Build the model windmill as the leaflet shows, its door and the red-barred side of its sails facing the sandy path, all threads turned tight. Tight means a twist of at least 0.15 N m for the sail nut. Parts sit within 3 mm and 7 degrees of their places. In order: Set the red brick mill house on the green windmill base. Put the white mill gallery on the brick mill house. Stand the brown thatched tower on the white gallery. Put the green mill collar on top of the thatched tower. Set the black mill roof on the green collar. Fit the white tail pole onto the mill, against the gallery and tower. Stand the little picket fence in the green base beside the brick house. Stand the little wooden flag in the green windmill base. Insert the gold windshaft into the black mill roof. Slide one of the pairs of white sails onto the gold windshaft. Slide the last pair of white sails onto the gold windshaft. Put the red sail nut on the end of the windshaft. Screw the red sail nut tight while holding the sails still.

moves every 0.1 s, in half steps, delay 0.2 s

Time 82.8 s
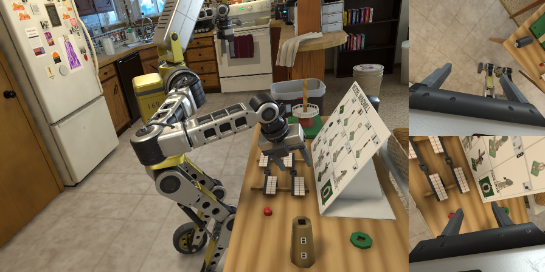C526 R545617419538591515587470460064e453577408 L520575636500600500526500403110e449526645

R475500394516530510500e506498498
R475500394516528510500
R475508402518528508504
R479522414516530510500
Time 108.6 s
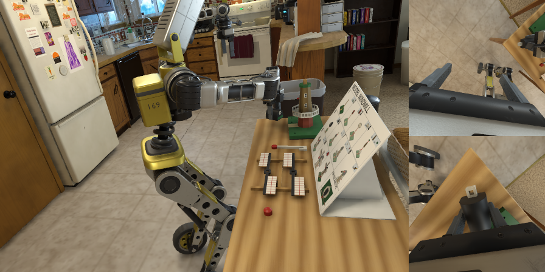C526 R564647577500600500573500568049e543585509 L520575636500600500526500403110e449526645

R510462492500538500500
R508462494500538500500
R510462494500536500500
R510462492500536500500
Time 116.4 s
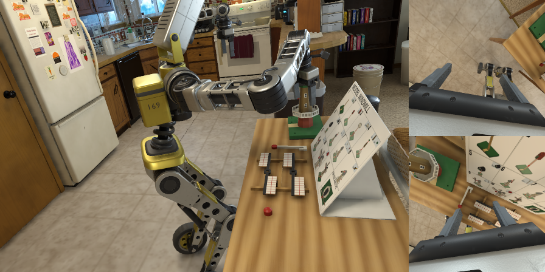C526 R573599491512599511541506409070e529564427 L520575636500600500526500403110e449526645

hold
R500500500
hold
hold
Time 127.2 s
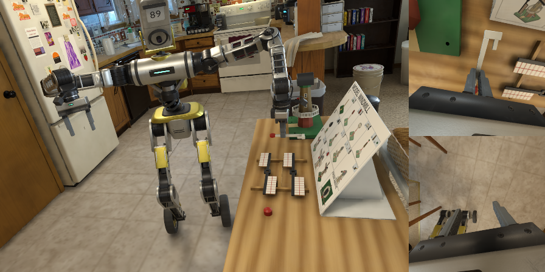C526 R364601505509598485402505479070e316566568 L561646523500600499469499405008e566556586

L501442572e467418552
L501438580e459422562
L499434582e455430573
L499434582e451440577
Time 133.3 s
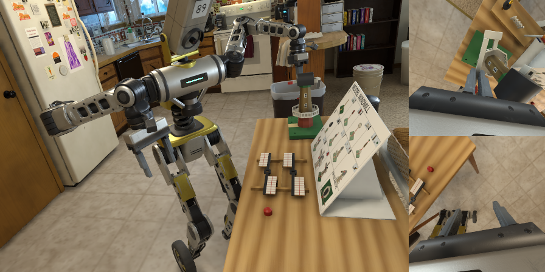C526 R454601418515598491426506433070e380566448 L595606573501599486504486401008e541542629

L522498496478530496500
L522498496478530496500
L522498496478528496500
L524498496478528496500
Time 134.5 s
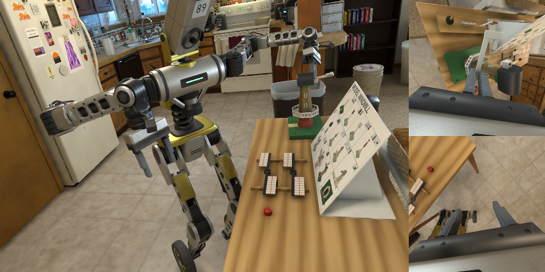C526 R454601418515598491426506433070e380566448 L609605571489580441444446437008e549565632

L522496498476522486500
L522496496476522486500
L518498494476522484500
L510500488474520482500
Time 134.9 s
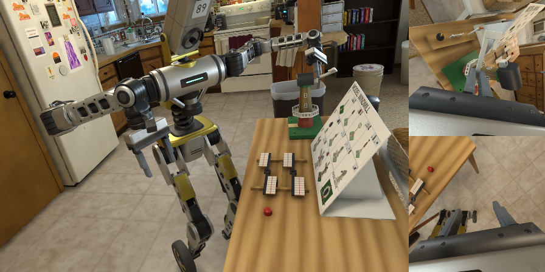C526 R454601418515598491426505433070e380566448 L614604570486569429429443458008e553571631

L502500484474518482500
L498500480474516480500
L494502476474514478500
L492504476474512478500
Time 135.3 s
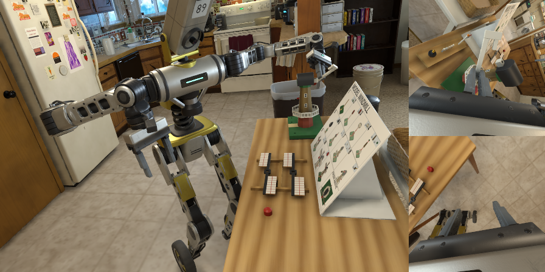C526 R454601418515598491426505433070e380566448 L616603567483556419417447481008e555577629

L494502476474510478500
L494502476474510476500
L494502476474508476500
L494502476474508476500
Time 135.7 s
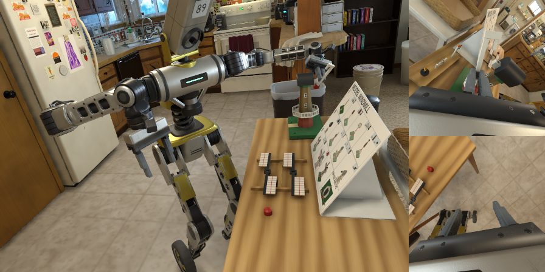C526 R454601418515598491426505433070e380566448 L614604562483541410409460498008e554584629

L492502476474508476500
L492502478476506476500
L492502478474506476500
L492502478474508476500
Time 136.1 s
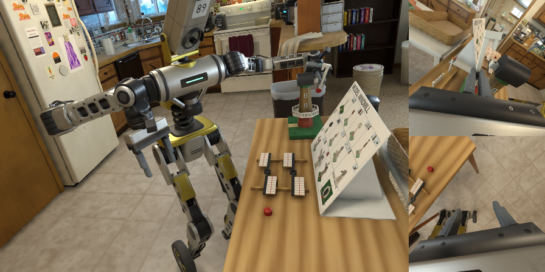C526 R454601418515598491426505433070e380566448 L613605557484527405404475510008e552593627

L492502478474508476500
L492502480476508476500
L492504482478506478500
L494512488484504486500
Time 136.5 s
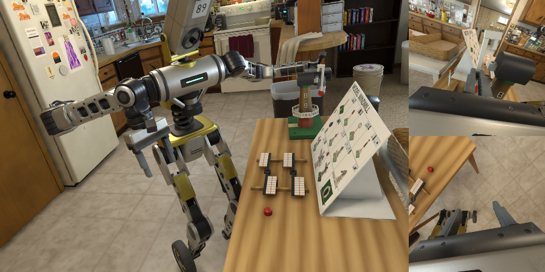C526 R454601418515598491426505433070e380566448 L611605552482511402402496518008e551601624

L498520494492504492500
L500516498496502496500
L500506498
hold
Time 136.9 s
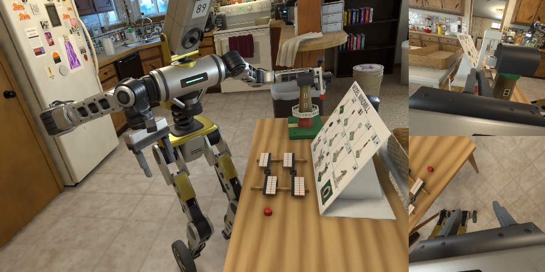C526 R454601418515598491426505433070e380566448 L610608549478500402403510522008e552607621

hold
hold
L500508500
L498518500
L498520500
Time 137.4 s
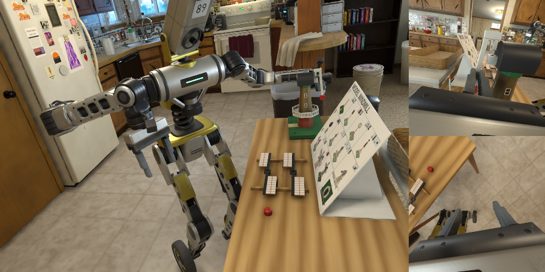C526 R454601418515598491426505433070e380566448 L610608549478500402403510521008e552608620

L500516500
L500514498
L500516500
L500522500
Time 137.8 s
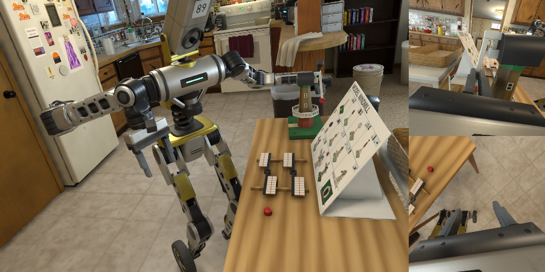C526 R454601418515598491426505433070e380566448 L610612549479499402403510521008e551609620

L500514500
L500508500
hold
hold
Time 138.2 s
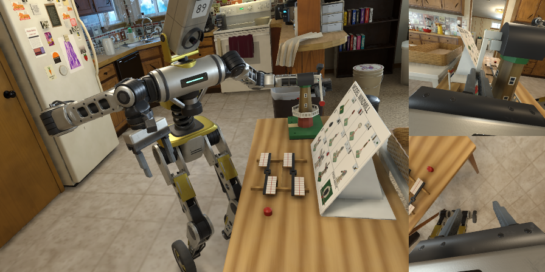C526 R454601418515598491426505433070e380566448 L610615549478500402403510521008e551610619

L500500500500500500516
hold
hold
hold
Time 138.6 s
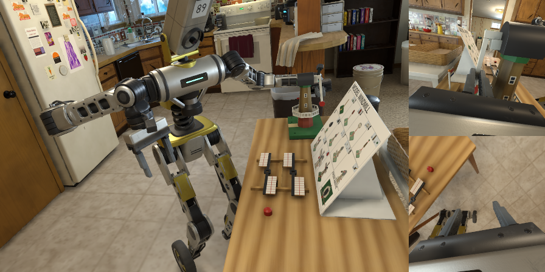C526 R454601418515598491426505433070e380566448 L610615549478500402403510521023e551610619

L500500504
L504500522
L512502538504502500500
L524504530516502498500
L534506512526502494500
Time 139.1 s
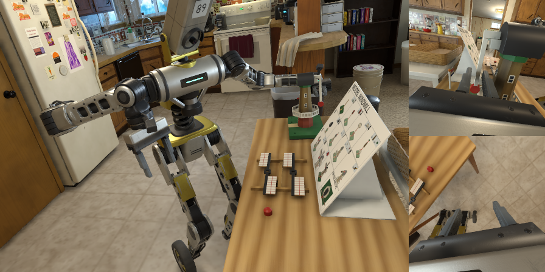C526 R454601418515598491426505433070e380566448 L610615551479500402403510521024e551610619

L538508498532502494500
L538512494536502494500
L536516490536502494500
L532520488536502492500
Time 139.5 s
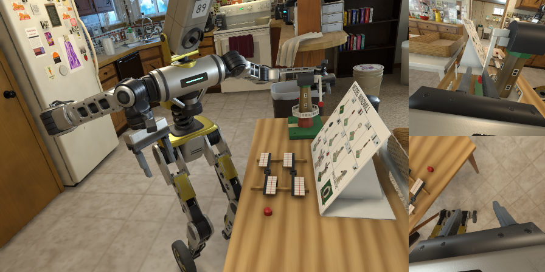C526 R454601418515598491426505433070e380566448 L617617555477517404404509525024e558603619

L530526486536500492500
L526530484536500494500
L522534482536502494500
L520536482536502494500
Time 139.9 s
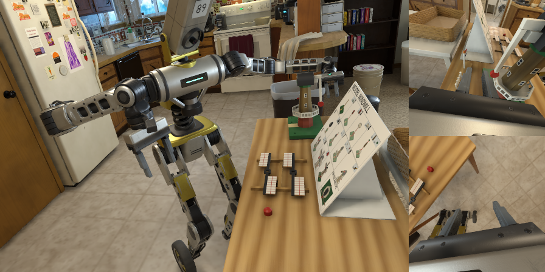C526 R454601418515598491426505433070e380566448 L624621552478543413404508528024e566594617

L520536482536502492500
L522534482534500492500
L522534482534500494500
L522532484536502494500
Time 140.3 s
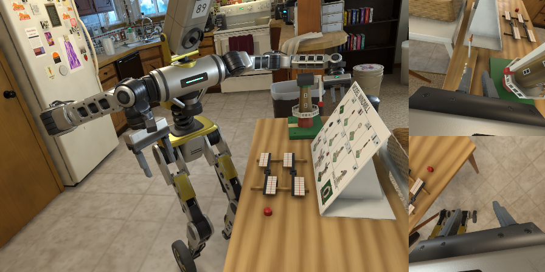C526 R454601418515598491426505433070e380566448 L628629548480566428405505532024e573586614

L522532486536502492500
L520528486532500494500
L514522490524500496500
L510516492516500496500
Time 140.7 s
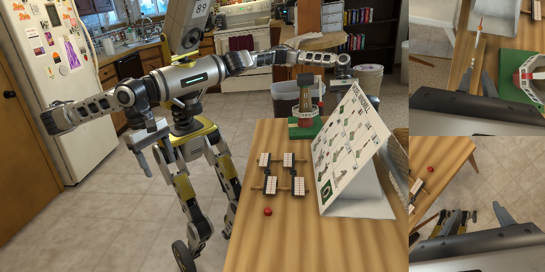C526 R454601418515598491426505433070e380566448 L633635545483582445406502534024e580579607

L504508496510500498500
L502502498
hold
hold
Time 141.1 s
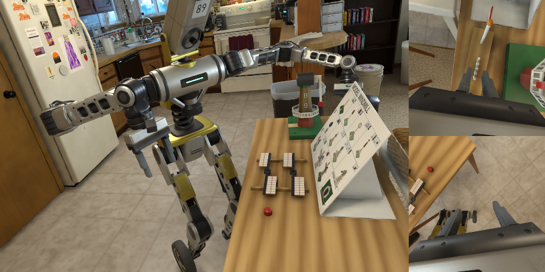C526 R454601418515598491426505433070e380566448 L635640542486590460406500534024e583575602

hold
L498516494
L496532486
L494536484
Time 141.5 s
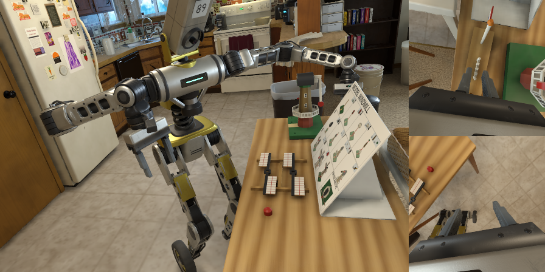C526 R454601418515598491426505433070e380566448 L635640542486591460406500534024e583575602

L496530486
L496518492498500500500
L498508498
hold
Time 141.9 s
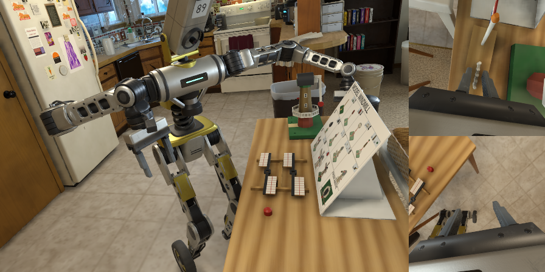C526 R454601418515598491426505433070e380566448 L634647539486591460406500534024e585574599

L500500500
L500500500500500500476
hold
L500500500
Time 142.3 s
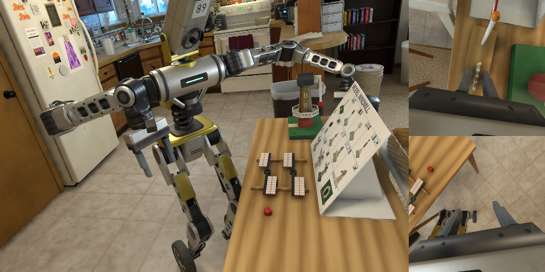C526 R454601418515598491426505433070e380566448 L634648539486590460406500534024e585574599

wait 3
L502500500500500502500
L502496500500500504500
L500484500
L500472500
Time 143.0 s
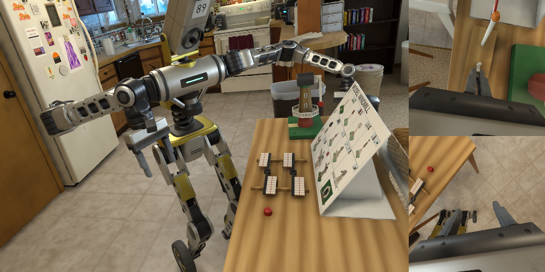C526 R454601418515598491426505433070e380566448 L634648539485590460406500534005e585573598

L500466500
L500468500
L500482500
L500494500
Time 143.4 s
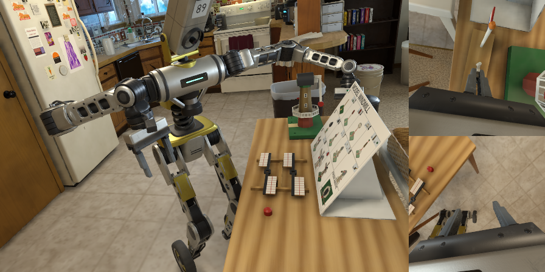C526 R454601418515598491426505433070e380566448 L634642539484590460406499534005e585574599

hold
hold
L494494508
L486490520
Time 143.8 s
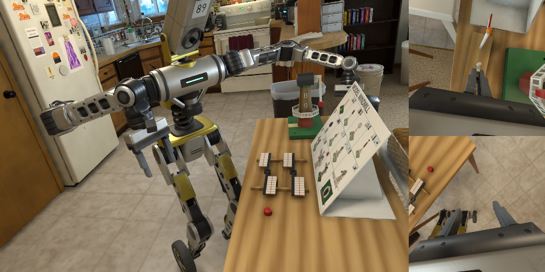C526 R454601418515598491426505433070e380566448 L634640539484590460406499534005e584574600

L478492536
L474498544
L476500538
L482500528
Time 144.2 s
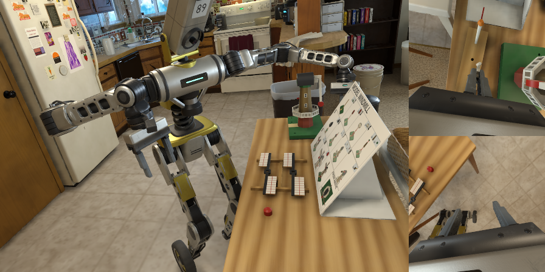C526 R454601418515598491426505433070e380566448 L632638543484590460406499534005e581577605

L490500514
hold
hold
B500500501
